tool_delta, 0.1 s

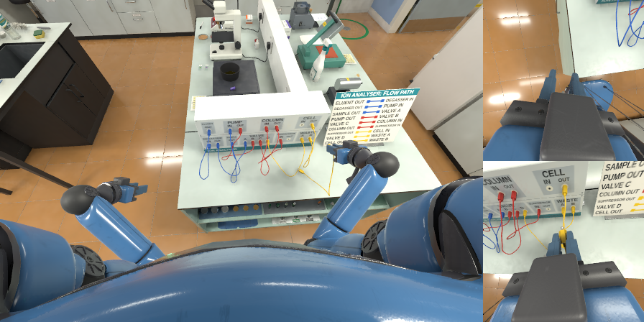R 364 603 408, -16 68 71, 98 0 21, 14. L -387 643 256, 11 87 49, 97 0 -22, 30. Base. Camera 1669, 0 87 50, 100 0 0

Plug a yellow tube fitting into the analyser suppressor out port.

R495489508500498500486 L500499500 B500500500
